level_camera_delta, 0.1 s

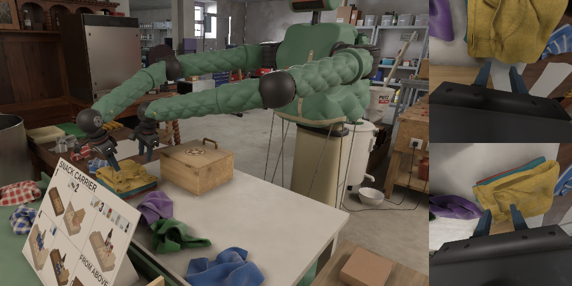R -382 480 1021, 23 94 25, -65 -5 76, 40. L -286 478 1122, -18 96 21, -71 -28 64, 41. Camera 616, 1 35 94, 100 -2 0

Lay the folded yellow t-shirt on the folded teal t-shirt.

R502511498497502499495 L497512500499496497495
